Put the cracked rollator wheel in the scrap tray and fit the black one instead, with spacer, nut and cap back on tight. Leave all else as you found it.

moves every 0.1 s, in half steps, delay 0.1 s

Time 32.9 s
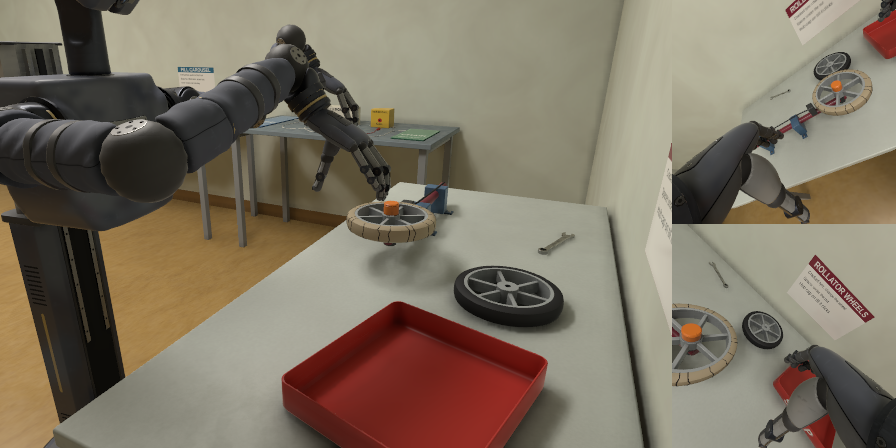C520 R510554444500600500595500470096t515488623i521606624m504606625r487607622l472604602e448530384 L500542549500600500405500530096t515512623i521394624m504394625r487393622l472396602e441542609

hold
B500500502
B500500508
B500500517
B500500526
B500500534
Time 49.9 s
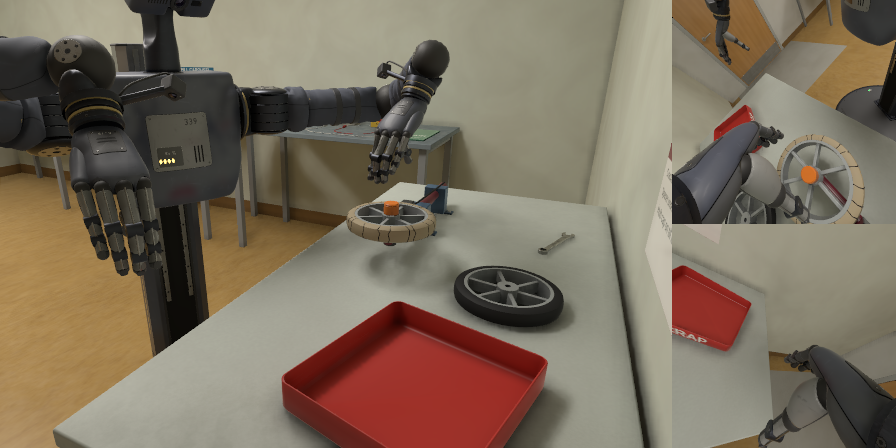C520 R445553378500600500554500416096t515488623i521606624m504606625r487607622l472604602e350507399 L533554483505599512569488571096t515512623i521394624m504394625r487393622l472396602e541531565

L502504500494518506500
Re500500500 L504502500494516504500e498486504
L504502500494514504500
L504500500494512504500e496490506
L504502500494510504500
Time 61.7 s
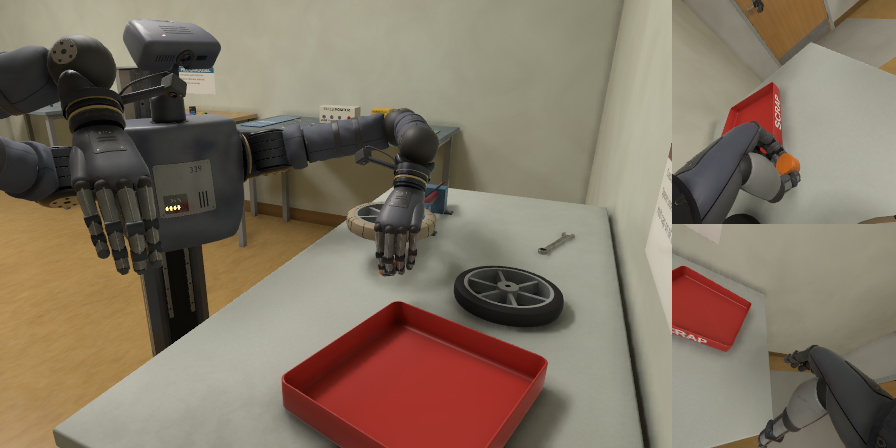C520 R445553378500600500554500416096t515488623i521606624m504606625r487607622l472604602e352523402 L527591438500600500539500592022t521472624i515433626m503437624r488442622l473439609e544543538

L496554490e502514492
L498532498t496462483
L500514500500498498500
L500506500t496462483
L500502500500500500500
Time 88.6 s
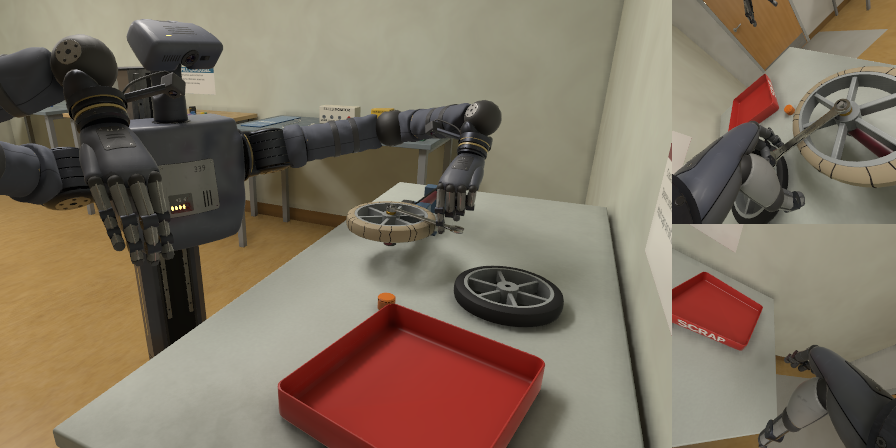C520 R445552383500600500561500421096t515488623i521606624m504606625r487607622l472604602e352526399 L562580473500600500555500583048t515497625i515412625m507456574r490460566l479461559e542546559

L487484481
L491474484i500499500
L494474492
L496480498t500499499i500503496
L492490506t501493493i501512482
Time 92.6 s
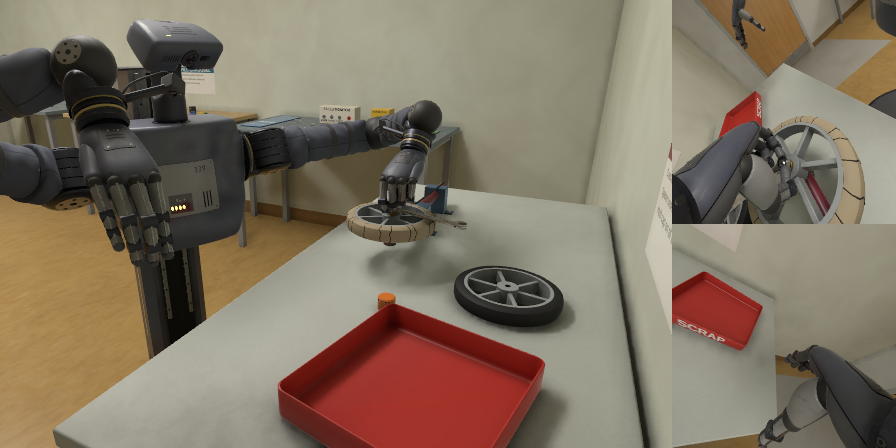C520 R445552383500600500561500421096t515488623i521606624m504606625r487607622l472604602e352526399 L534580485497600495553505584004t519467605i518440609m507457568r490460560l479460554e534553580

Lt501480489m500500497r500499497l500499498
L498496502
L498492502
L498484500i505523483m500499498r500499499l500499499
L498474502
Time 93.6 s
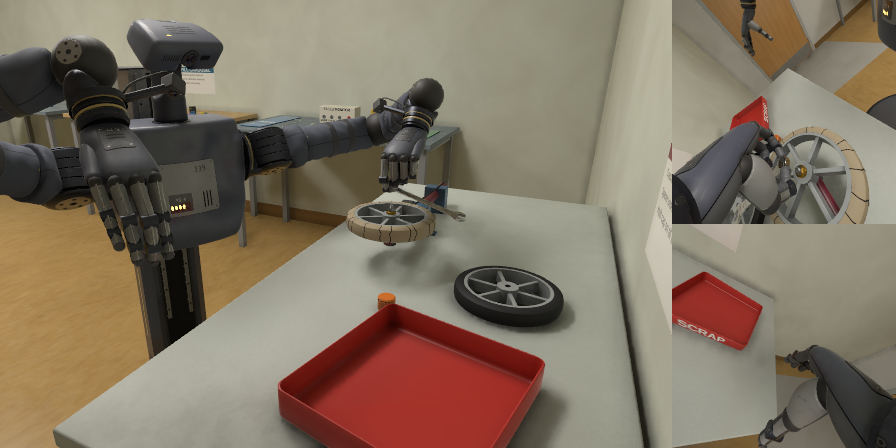C520 R445552383500600500561500421096t515488623i521606624m504606625r487607622l472604602e352525399 L535565485497600495551505586004t519467605i518440609m507455563r490458556l478458551e535549577

L554470511500474500500
L579494516500466500500
L595512517500462500500
L601520517500460498500t501481490i505523482r500499500
L601520517500460498500
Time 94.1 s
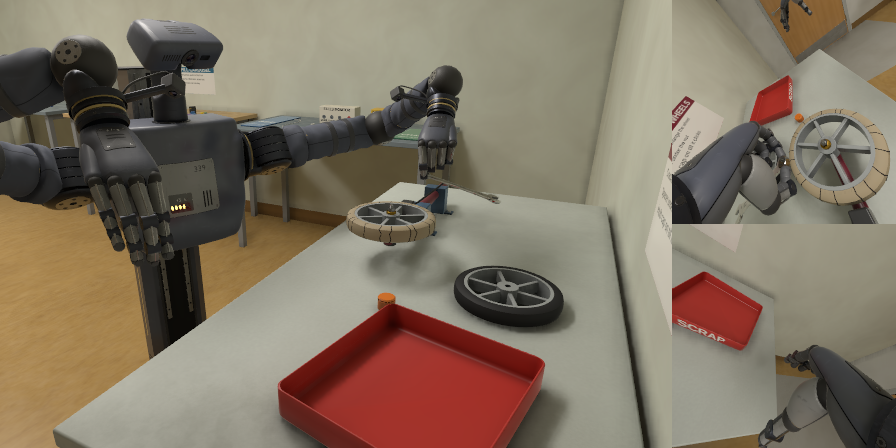C520 R445552383500600500561500421096t515488623i521606624m504606625r487607622l472604602e352526399 L554563489498600495526505596004t519467605i518440609m507455563r490458556l478458551e535549578

L601520517500460498500
L601522517500458498500
L601522517500458498500
L601522517500460498500e502490490
L601522517500460498500
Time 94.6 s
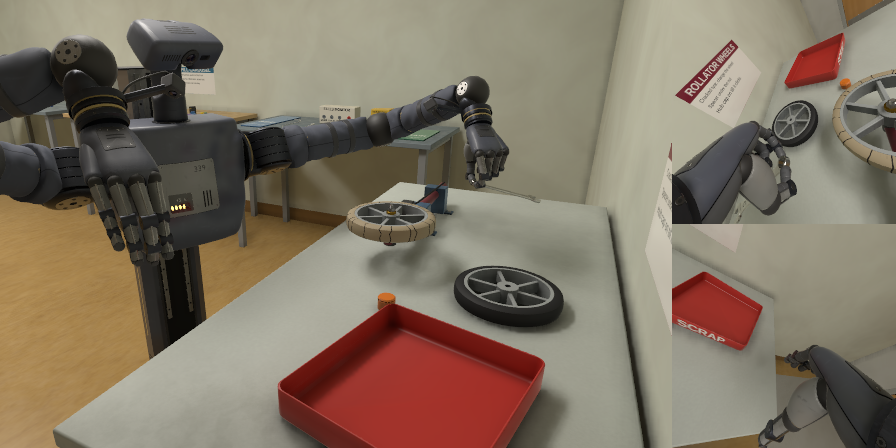C520 R445552383500600500561500421096t515488623i521606624m504606625r487607622l472604602e352526399 L585570494500600495483505598004t519467605i518440609m507455563r490457556l478458551e536549576

L601518517500460498500
L601522517500460498500
L601522515500460498500
L601522515500460498500
L597524515502460496500
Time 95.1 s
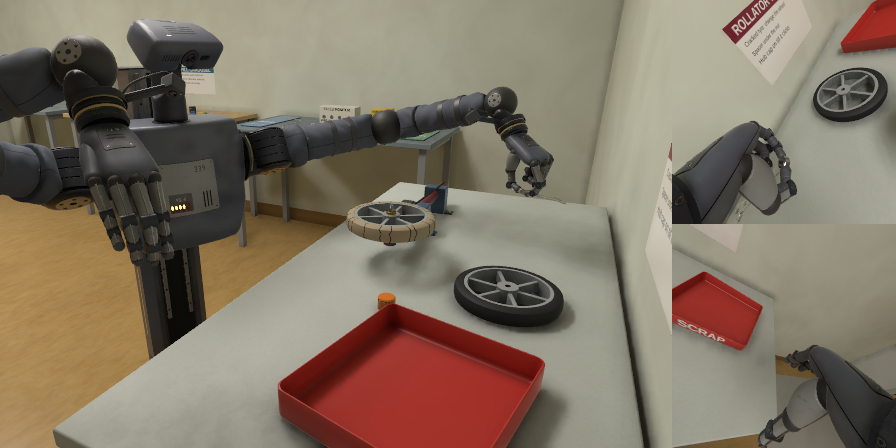C520 R445552383500600500561500421096t515488623i521606624m504606625r487607622l472604602e352526399 L611575498501600495451505587004t519467605i518440609m507455563r490457556l478458551e538547569

L580534510502466496500
L558546505500476498500
L530562499500486498500
L508574494i505523481e500518506
L496574494e499518512
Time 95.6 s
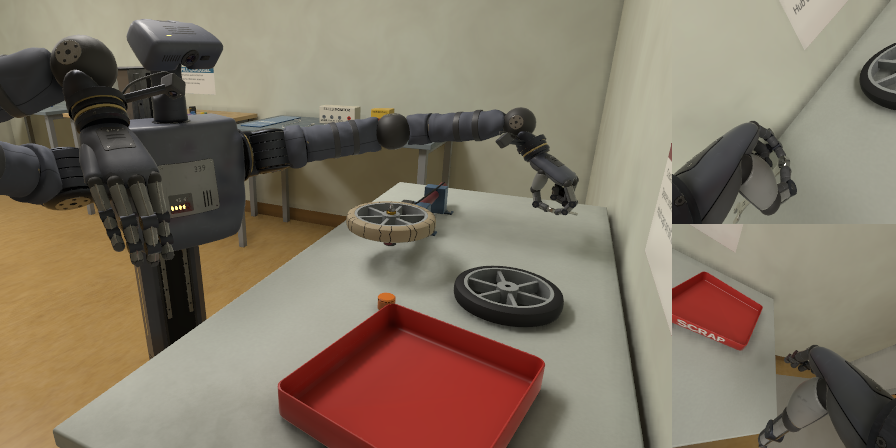C520 R445552383500600500561500421096t515488623i521606624m504606625r487607622l472604602e352526399 L627590499503600496432505573004t519467605i518440609m507455563r490457556l478458551e542549559

L490568492e499520512
L486560489e502520510
L488552489t500481491e498512508
L492542492
L496530494
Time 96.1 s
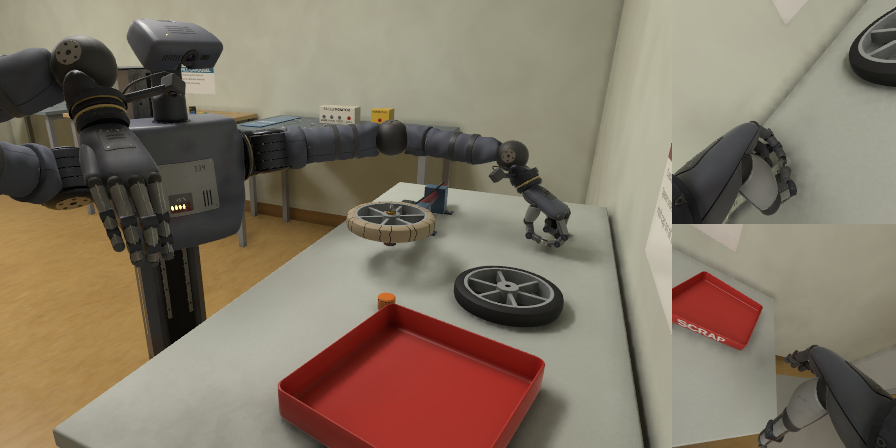C520 R445553383500600500561500421096t515488623i521606624m504606625r487607622l472604602e352526399 L624605497504600496432505573004t518467606i518440609m507455563r490457556l478458551e542553561

L496520498
L498510500
L500504500
hold
hold
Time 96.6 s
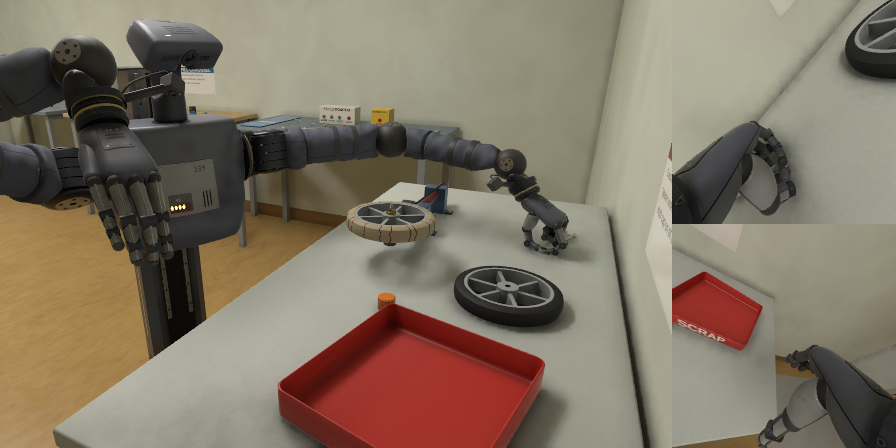C520 R445552383500600500561500421096t515488623i521606624m504606625r487607622l472604602e352526399 L624609497504600496432506573005t517467606i518440609m507455563r490457556l478458551e542555561

Lt501485494i504519487
Lt500495498i501507496
Lt500501500i500499500
L500502500t500502500i500498500
Lt500503500i500497500
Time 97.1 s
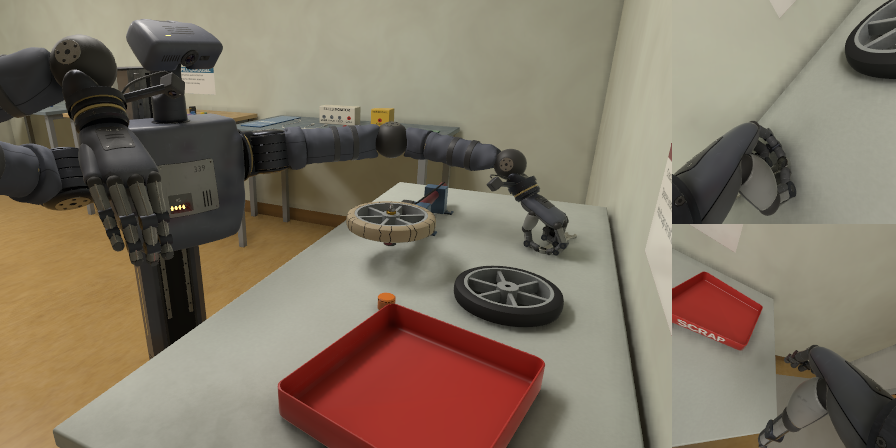C520 R445552383500600500561500421096t515488623i521606624m504606625r487607622l472604602e352526399 L624609497504600496432506573007t517468606i518439609m507455563r490457556l478458551e542555561

Lt500504500i500496500
Lt499508500i499491500m500501505r500502503l501501504
Lt499508500i499491499m500502507r500501503l500501503
Lt499507501m500502507r500502506l501502506
Li500499499m500500506r500501504l500500503
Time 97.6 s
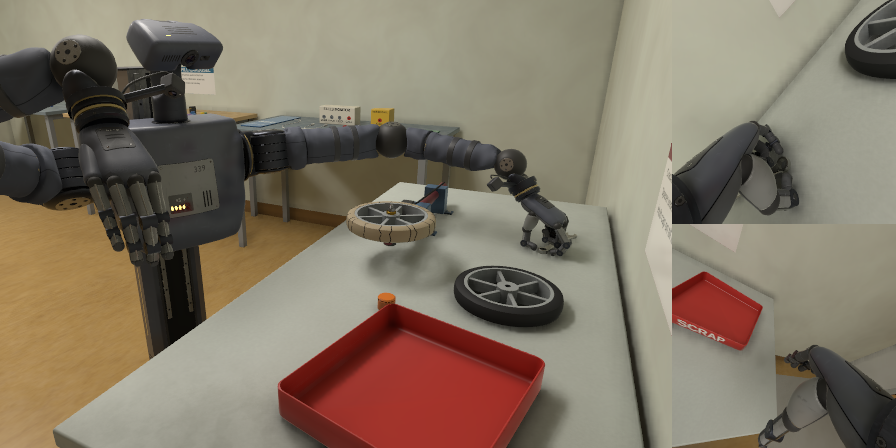C520 R445552383500600500561500421096t515488623i521606624m504606625r487607622l472604602e352526399 L624609496504600496432505573019t517477606i517429608m507457568r490458559l478459554e542555561

Lt500503501i500502500m500500505l500499503
Li500503500r500500502l500500502
Lr500500502
Lt501501501r500500502
Lt501500501r500500502l501500501
Ll501500501
Lt501499501
Ll500501501
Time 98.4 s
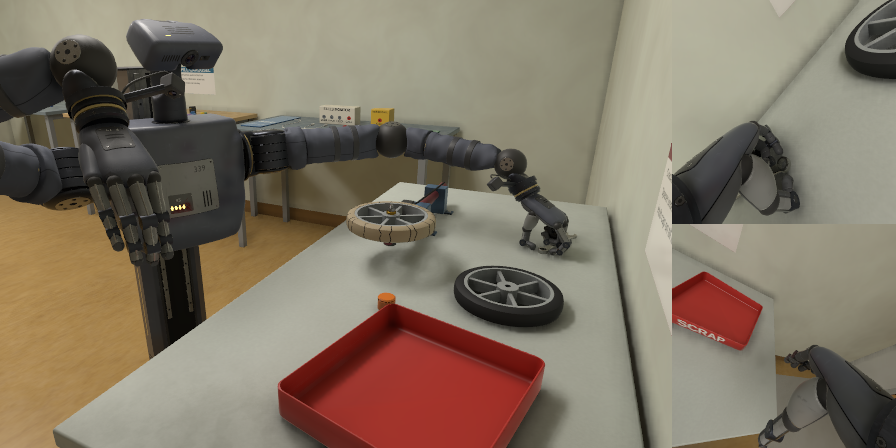C520 R445552383500600500561500421096t515488623i521606624m504606625r487607622l472604602e352526399 L624609497504600496432505573019t517478607i517431607m507457574r490459565l479460559e542554561

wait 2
L500502498t500499500
L500494498
L500480500
L500454500t500499500
L500430500t500498499
L500412500
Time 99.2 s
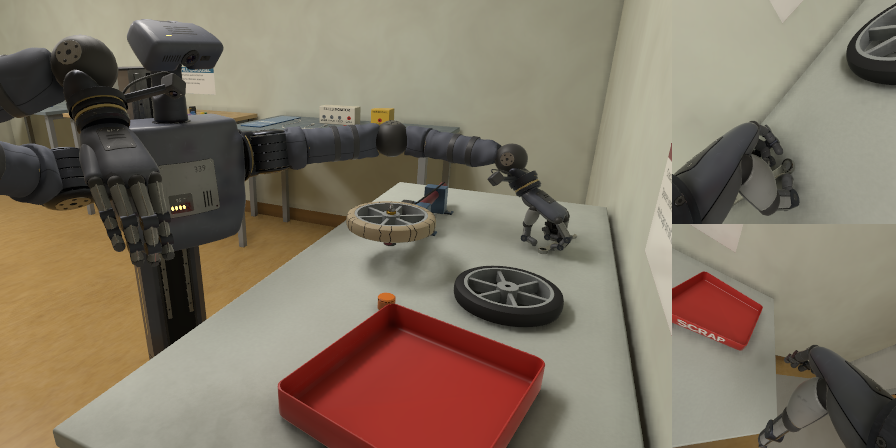C520 R445553383500600500561500421096t515488623i521606624m504606625r487607622l472604602e352526399 L624604497504600496432505573017t517477607i517431607m507457574r490459565l478461560e541553562

L498402500t500499500
L500394500e499462486
L500392500e499456478
L498396500
L500404500
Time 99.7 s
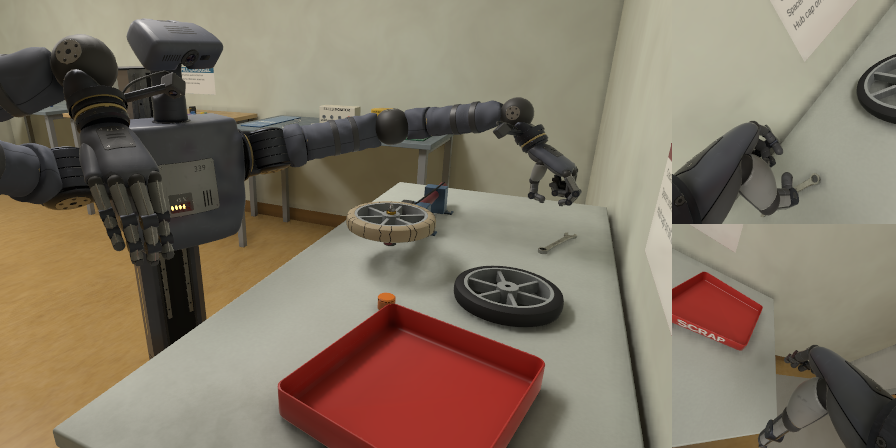C520 R445552383500600500561500421096t515488623i521606624m504606625r487607622l472604602e352526399 L624574497504600496432506573016t517475607i517431607m507457574r490459565l478461560e541542557

L500428500
L500456500
L500480500
L500494500
hold
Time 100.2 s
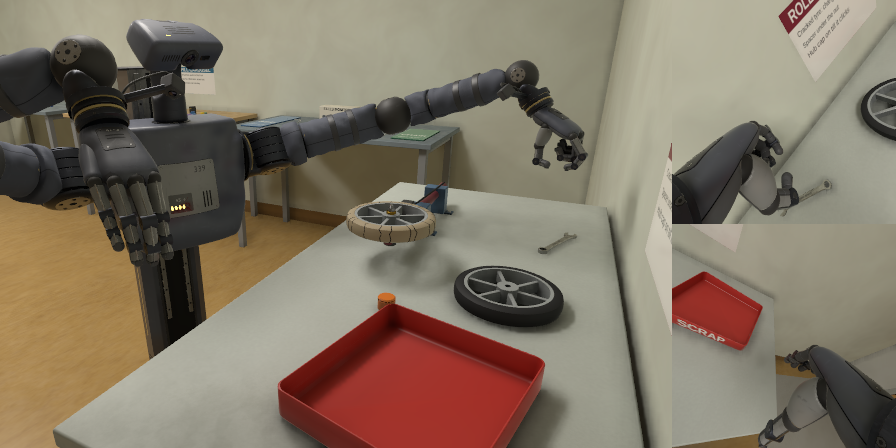C520 R445552383500600500561500421096t515488623i521606624m504606625r487607622l472604602e352526399 L624560497504600496432505573016t517475607i517431607m507457574r490459565l478461560e541538553

hold
B500500504
B500500516
B500500527
L502502504 B500500528
B500500515
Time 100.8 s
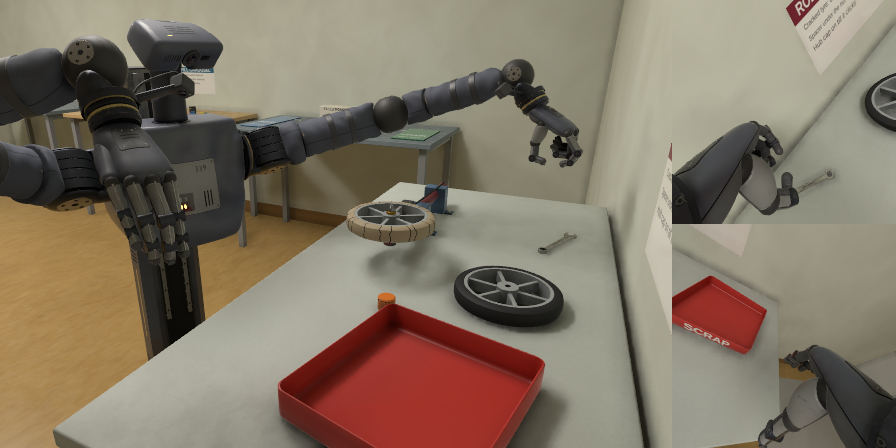C520 R451553385500600500564500423096t515488623i521606624m504606625r487607622l472604602e357526397 L624560506504600496429505570016t517475607i517431607m507457574r490459565l478461560e539538558

hold
L496496494
hold
hold
hold
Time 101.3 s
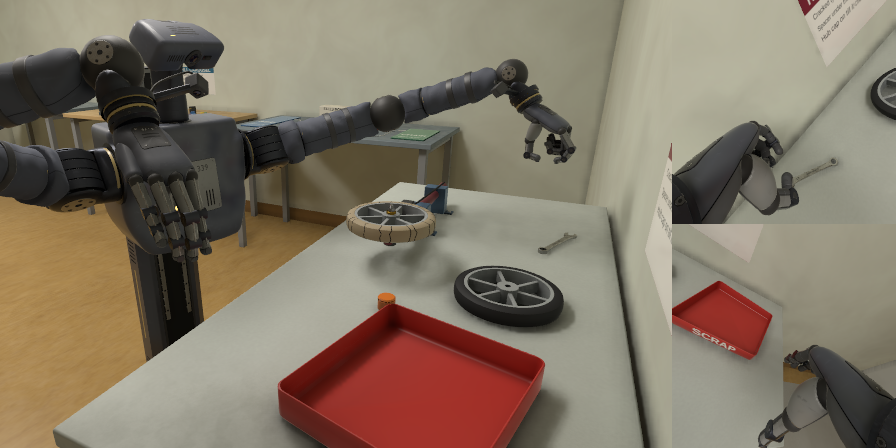C520 R455553386500600500566500425096t515488623i521606624m504606625r487607622l472604602e360526395 L625560511504600496427505568016t517475607i517431607m507457574r490459565l478461560e538538562

hold
hold
hold
hold
L486502495500510500500t500497500i500503500
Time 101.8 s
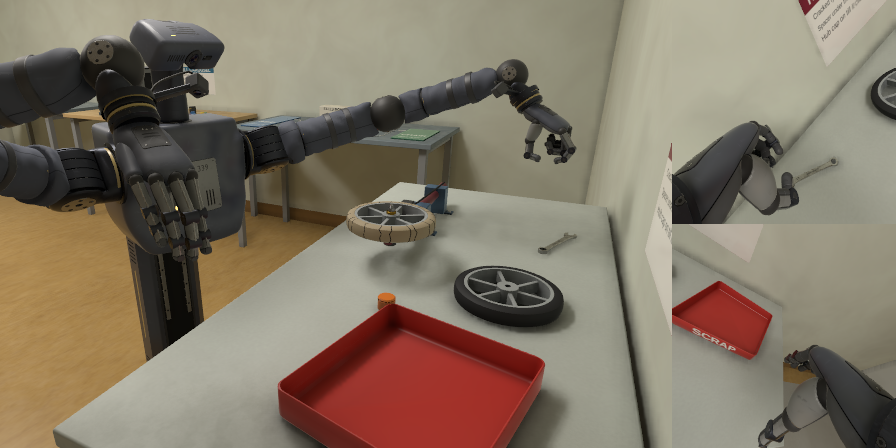C520 R455552386500600500566500425096t515488623i521606624m504606625r487607622l472604602e360526396 L625560511504600496427505568016t517475607i517431607m507457574r490459565l478461560e538538562

L467504488500524500500t500498500i500501500
L441506481500544500500t500496499i500503499m500500498r500500499l501500498
L419508472500560500500t500501500i500501500m499500500r500500501l501500500
L407510468500568500500t500499499i500503499m499500500r500501500l500500499
L402512465500574502500t500499501i500501501m500500501r500500501l500500501
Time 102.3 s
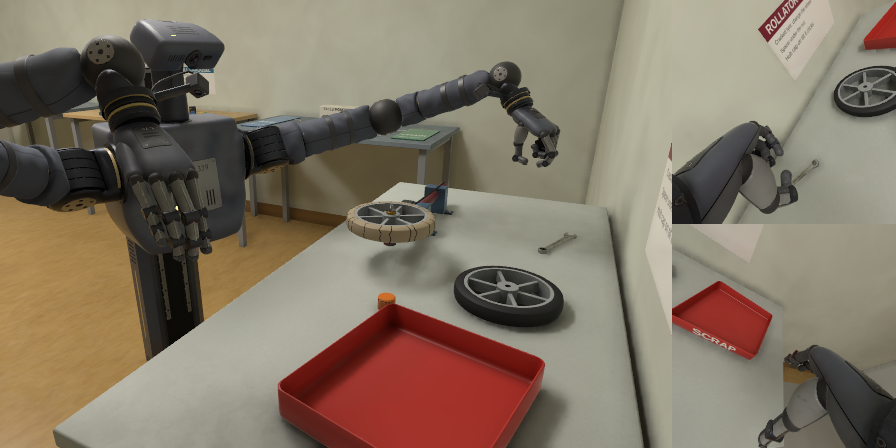C520 R455552386500600500566500425096t515488623i521606624m504606625r487607622l472604602e360526395 L613561507503600496452505587012t517472606i517434607m506457573r490459565l479461559e537541568

L400512465500576502500t500499500i500501500e498508510
L400512465500576502500t500499500
L400512465500576502500t500498499i500502499
L400512463500576502500t500501500i500500501
L400512463500576502500t501500500
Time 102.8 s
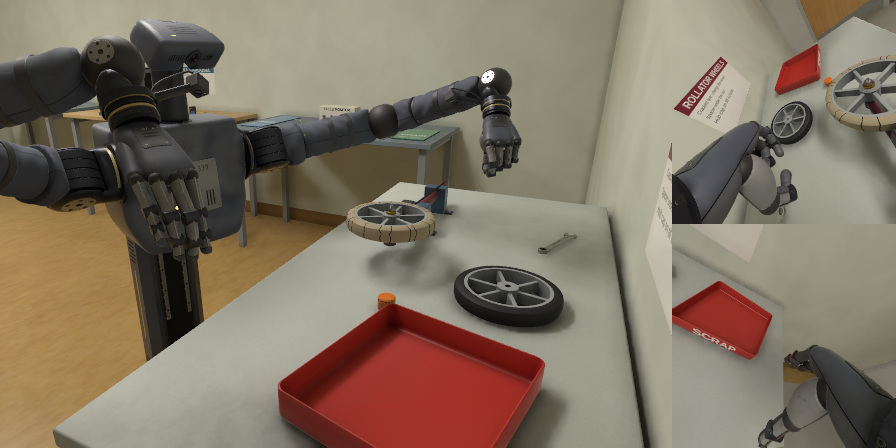C520 R455552386500600500566500425096t515488623i521606624m504606625r487607622l472604602e360526395 L585565498500600495520505598010t517471606i518435607m506457574r490460566l479461560e537544571

L398512463500576502500e509498472
L398512463500576502500e507496470
L400510463500576502500e510496460
L400512463500576502500i500500499e510496454
L400514463500574502500e510494448
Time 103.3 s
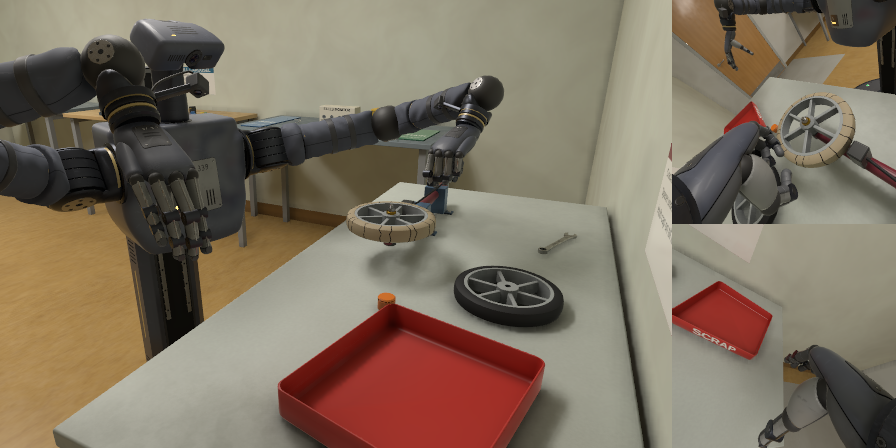C520 R455552386500600500566500425096t515488623i521606624m504606625r487607622l472604602e360526395 L557568489497600497580505560010t518471606i518435608m506457574r490460566l479461560e539544564

L408516466502570502500e509496446
L419518470500564500500e509498442
L445518479500550500500e504500458
L468514490500532502500
L488508497500514502500
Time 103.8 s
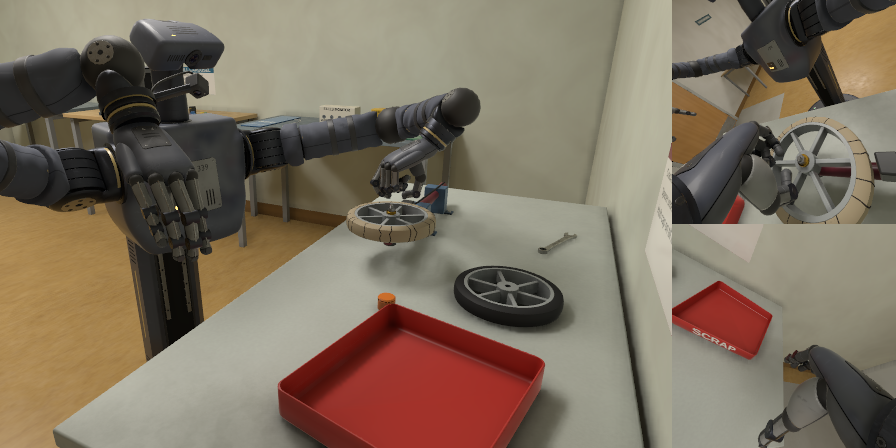C520 R455553386500600500566500425096t515488623i521606624m504606625r487607622l472604602e360526395 L534573481495600500600505500010t518471606i518435607m506457574r490460566l479461560e541544549

hold
L500500500500500500500
hold
hold
hold
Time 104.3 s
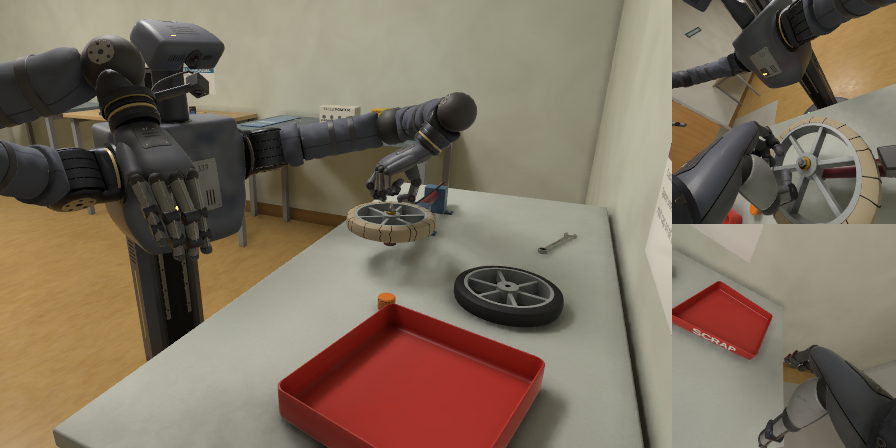C520 R455552386500600500566500425096t515488623i521606624m504606625r487607622l472604602e360526396 L533574480495600500600505496010t518471606i518435607m506457574r490460566l479461560e541544549

L500502506
L499506512500498500500
L499514518
L499518520500498500500
L499520516500498500500
